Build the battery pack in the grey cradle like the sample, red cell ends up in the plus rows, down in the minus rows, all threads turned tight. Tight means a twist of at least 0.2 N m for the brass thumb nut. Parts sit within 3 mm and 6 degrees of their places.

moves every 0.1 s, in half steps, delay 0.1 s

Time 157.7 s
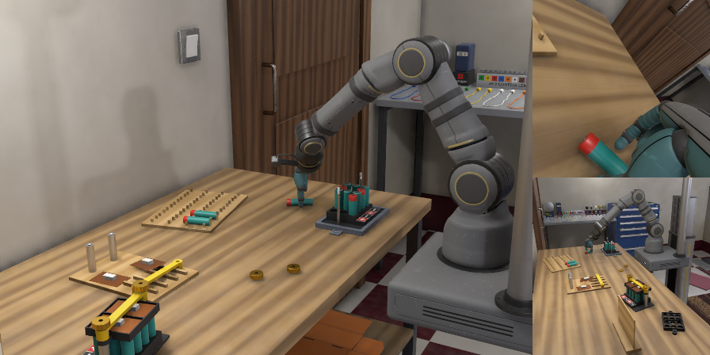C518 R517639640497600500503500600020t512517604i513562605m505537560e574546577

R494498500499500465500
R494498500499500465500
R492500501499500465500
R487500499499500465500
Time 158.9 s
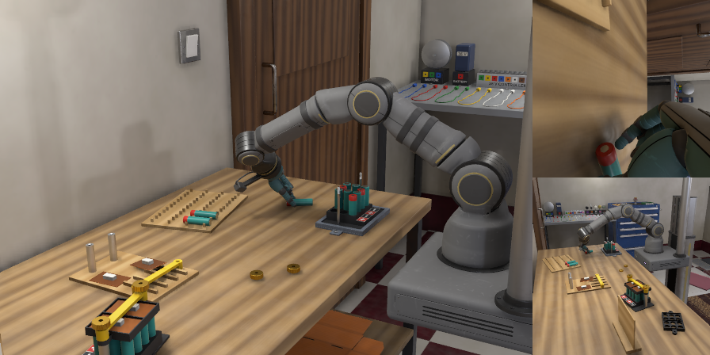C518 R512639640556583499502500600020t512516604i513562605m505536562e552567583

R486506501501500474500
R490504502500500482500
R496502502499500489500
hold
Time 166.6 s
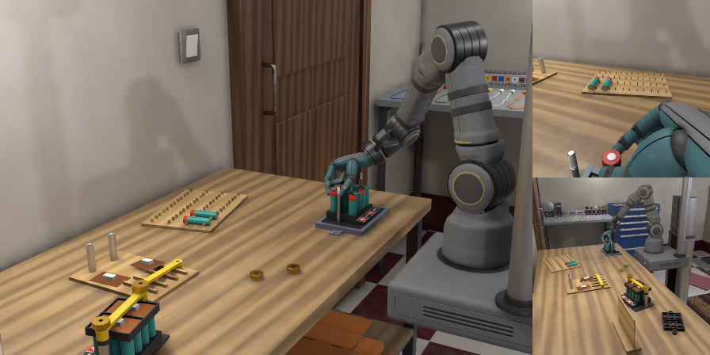C518 R536625611464571440415500552007t512525604i513552605m506538553e590540573

R502486504t500498500i500502500
R505472510t500497500i500503500
R505450510
R503438508t500499500m500500502
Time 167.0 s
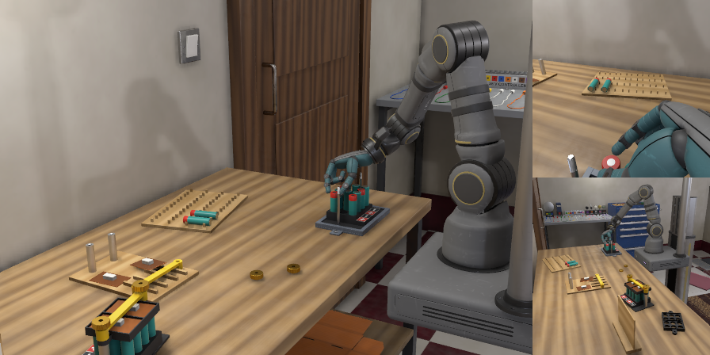C518 R536623611464571440415500552010t512523605i513554606m506538553e591539572

R500438503m500498506
R500450500m500499507
R500470500
Rm500501503
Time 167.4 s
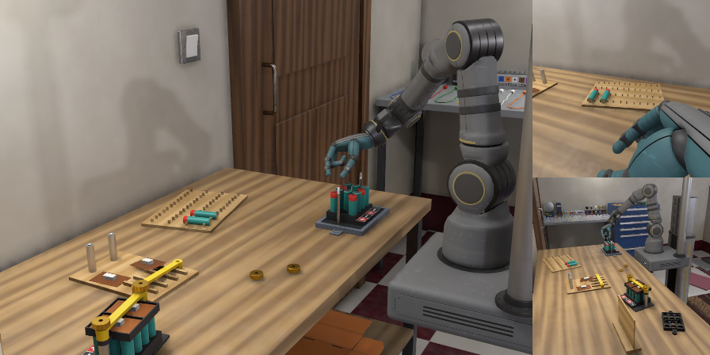C518 R537613613464571440415500552012t512522605i513556606m506536557e597538567

Rm500500502
R499500502
Rm500500502
hold
B500505500
B500515500
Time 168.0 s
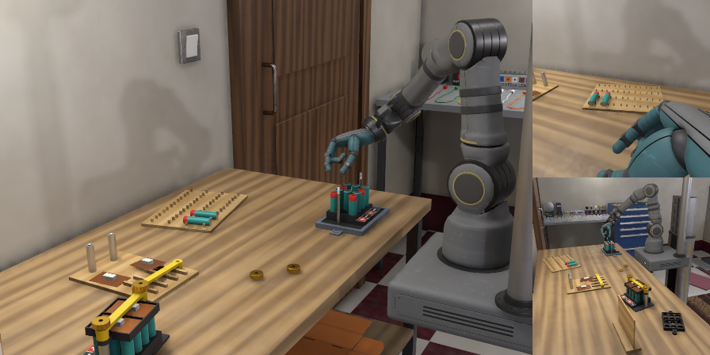C518 R537611612464571440415500552012t512522605i513557606m506537561e597537566

B501527499
R495500496500500500500 B502537499
R497500497 B502547499
B502555499
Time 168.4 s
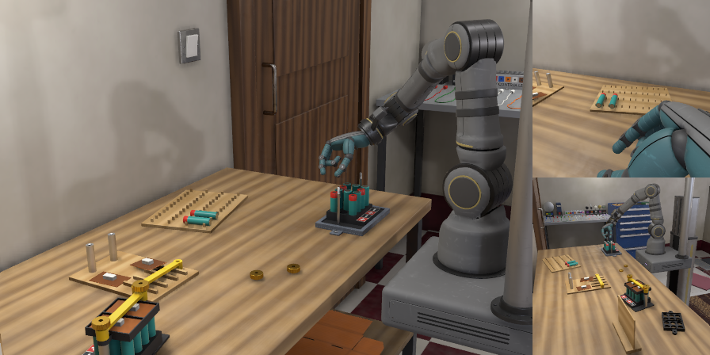C518 R532611605463571440415500552012t512522605i513557606m506537562e592538558

B502562498
B502567498
B502570498
B503572499
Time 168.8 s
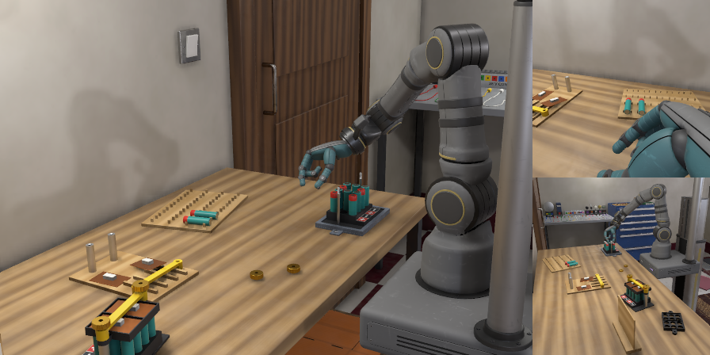C518 R519611585463571440415500553012t512522605i513557606m506537562e579538538

B503572499
B503570498
B502565498
B502560498
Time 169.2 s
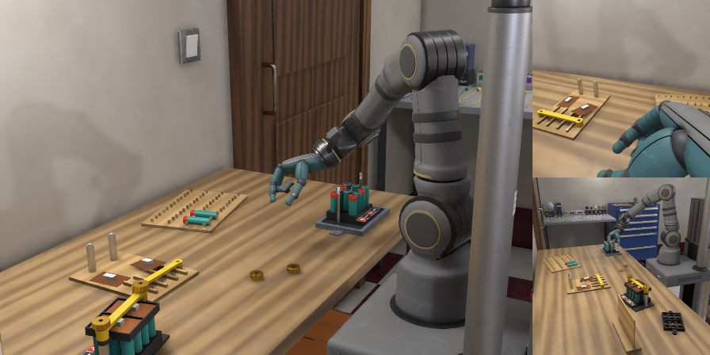C518 R503611561463571440415500553012t512522605i513557606m506537562e563538514

B502553499
B502545499
B501534499
B500524499
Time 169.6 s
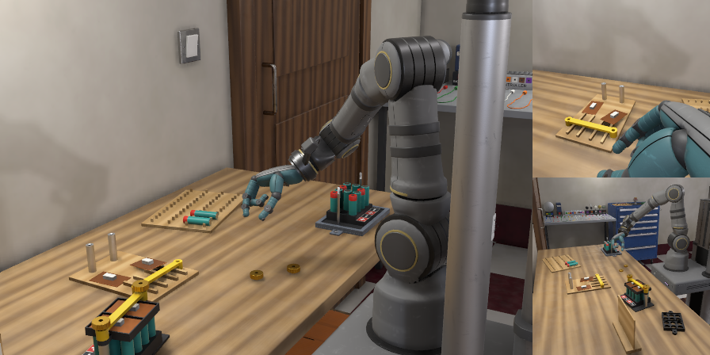C518 R492611544463571440415500553012t512522605i513557606m506537562e551538496

B500512500
hold
hold
hold
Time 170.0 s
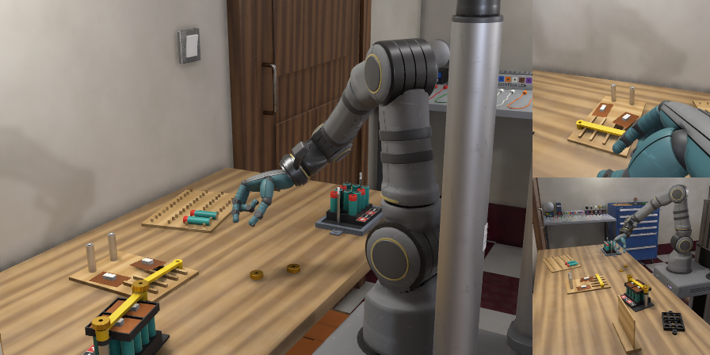C518 R487611537463571440415500553012t512522605i513557606m506537562e547538490

hold
hold
hold
R495500512507506495500
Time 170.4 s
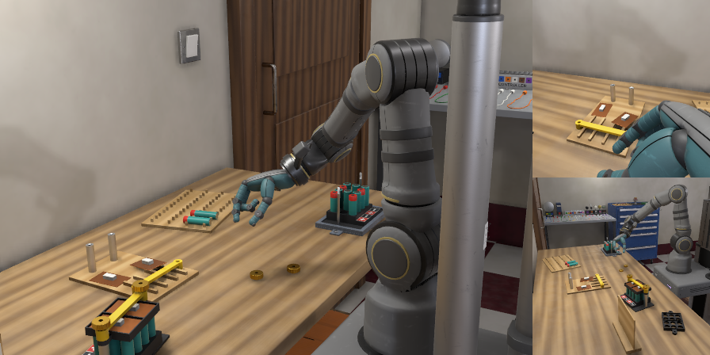C518 R487611537463571440415500553012t512522605i513557606m506537562e547538490

R490502526515512489500
R483504544524522481500
R478504558531530474500
R472504571535536469500
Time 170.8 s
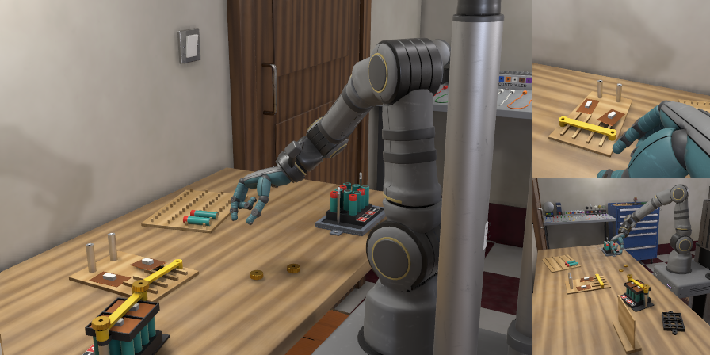C518 R486612541463577448419501558012t512522605i513557606m506537562e548537489

R470504580533540468500
R466504587530544468500
R464504596528548468500
R459506605522552472500
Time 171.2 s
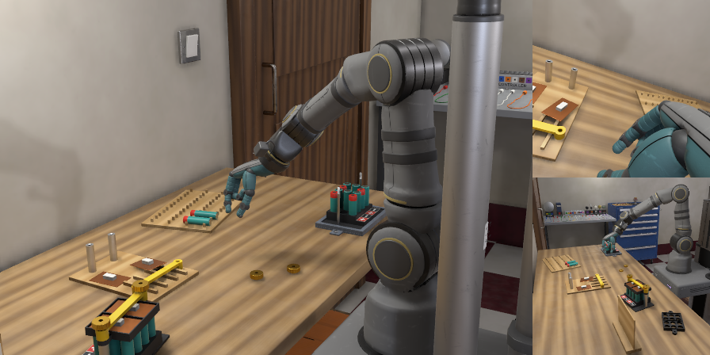C518 R482613555470591472434502576012t512522605i513557606m506537562e548537488

R456508613518556476500
R454510622512560484500
R455512628506562490500
R455514631503564497500
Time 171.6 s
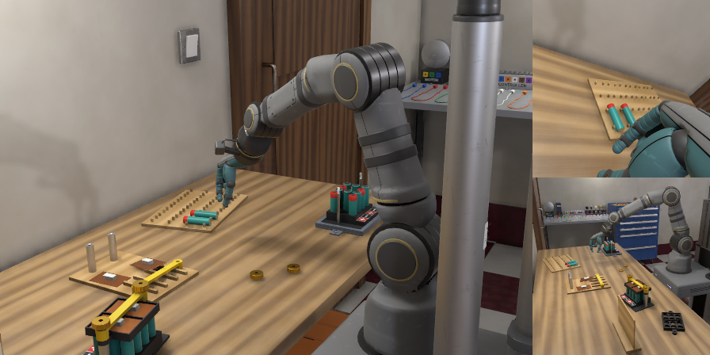C518 R474615577479597491466501594012t512522605i513557606m506537562e536540495

R458518630502564501500
R460526627503564505500
R461538623502560507500
R465546610503554505500
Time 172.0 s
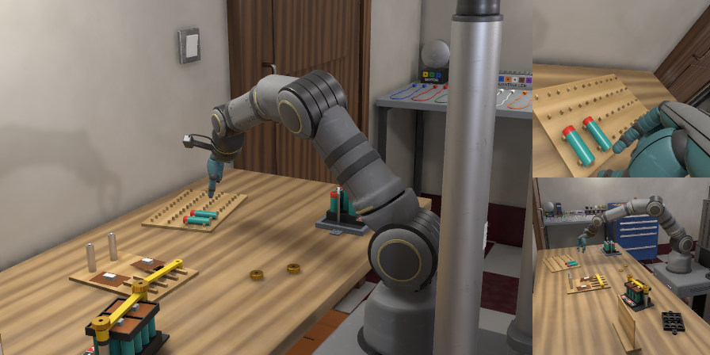C518 R467617597477597499499501600012t512522605i513557606m506537562e516552504

R469552593502546504500
R479554564503532503500
R487552536502520501500
R497534516
